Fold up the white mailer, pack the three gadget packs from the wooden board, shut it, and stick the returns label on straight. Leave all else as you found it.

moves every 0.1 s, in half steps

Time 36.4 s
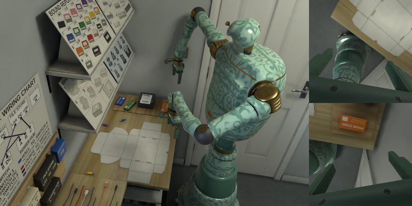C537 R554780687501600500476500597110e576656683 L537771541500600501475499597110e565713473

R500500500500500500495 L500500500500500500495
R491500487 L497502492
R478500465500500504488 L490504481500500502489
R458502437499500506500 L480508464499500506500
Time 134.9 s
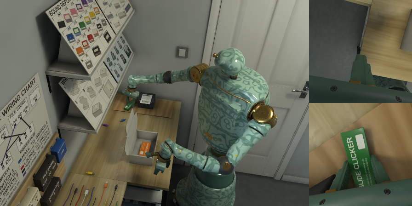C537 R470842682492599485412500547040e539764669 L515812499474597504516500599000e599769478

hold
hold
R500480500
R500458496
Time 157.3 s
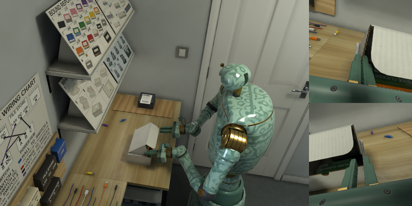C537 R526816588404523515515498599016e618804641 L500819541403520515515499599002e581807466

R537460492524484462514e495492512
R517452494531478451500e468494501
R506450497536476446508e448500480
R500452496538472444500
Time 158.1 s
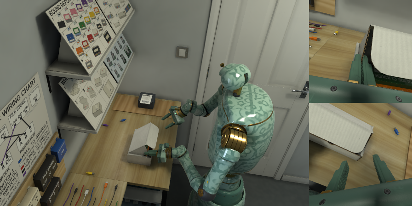C537 R529800586432573506464460584051e599803628 L500819541403520515515499599002e581807466

R454500483523448456507e415466465
R452504481521444458500e405438508
R454504481521444458509e398412535
R453502485519444458500e402396536
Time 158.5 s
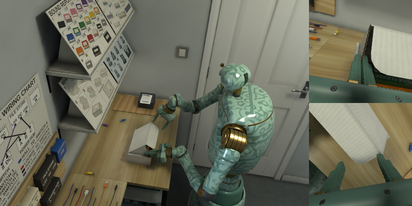C537 R518801582462592499420467550067e579792626 L500819541403520515515499599002e581807466

R455502487519448458500e414396519
R465500490514458465500e434414501
R477498493509470477500e456440493
R488498497503484488500e480468496
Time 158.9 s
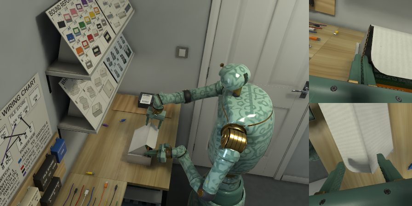C537 R511801580486599502403486519067e565774628 L500819541403520515515499599002e581807466

hold
hold
hold
hold
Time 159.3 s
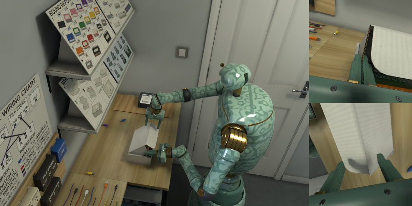C537 R510801579488599502402488516067e564772627 L500819541403520515515499599002e581807466

R500510500502500502500
R498520498502498502500e504510500
R496532496500498502500e506512501
R494538495500498504500e510518497
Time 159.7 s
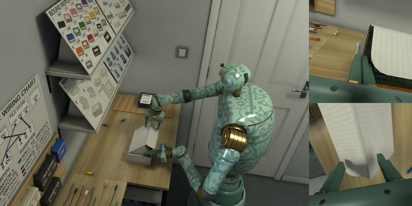C537 R509805579486599502402486515067e565774627 L500819541403520515515499599002e581807466

R498528498 L504498498
R500510498 L510498499502500500512
L526492497
L549488493
